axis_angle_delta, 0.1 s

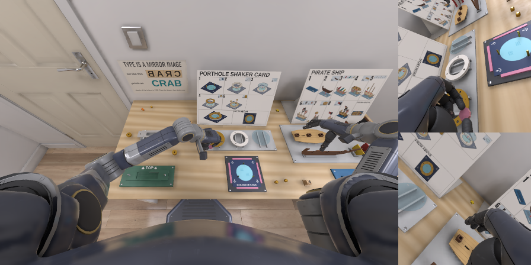R 402 -527 138, 0 0 -100, 98 18 0, 96, tips 15 -12 123, 21 106 124, 4 106 125, -13 107 122, -28 104 102. L 385 -57 71, 0 1 -100, -41 91 1, 7, tips 18 -31 107, 18 -61 108, 6 -45 63, -10 -43 56, -22 -41 51. Base. Head 0 58. Camera 102 -2 666, 53 0 -85, 0 -100 0

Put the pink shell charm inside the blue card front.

right position: 0.0 0.0 0.0
left position: -2.7 -5.4 -0.5; rotation: -0.05 0.01 -1.00 9.0; gripper: 0.0; thumb: 0.0 -0.6 -0.3; index: 0.1 0.7 -0.3; middle: 0.0 0.0 0.0; ring: 0.0 0.0 0.0; little: 0.1 0.1 0.1
base: 0.0 0.0 0.0
